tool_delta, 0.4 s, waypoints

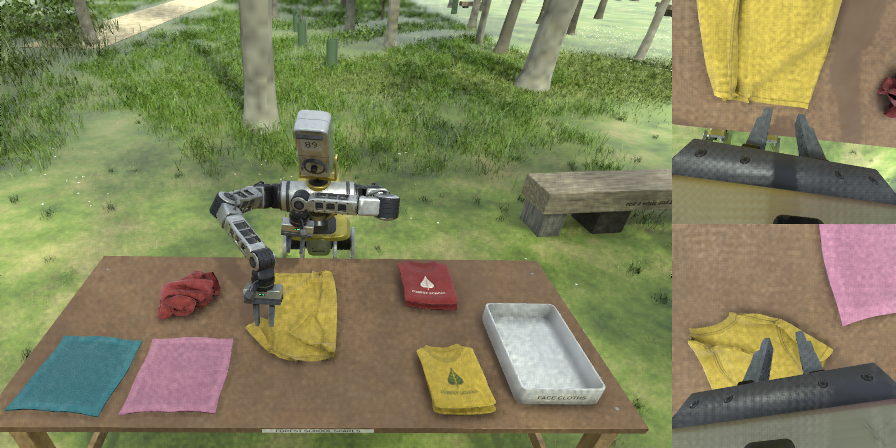R -198 956 911, 0 97 -25, -100 2 8, 33. L -130 911 1225, -13 99 0, -99 -13 -2, 33. Base. Camera 1803, 1 54 84, 100 -2 0

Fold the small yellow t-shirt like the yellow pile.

R472526476498488509500 B500500500
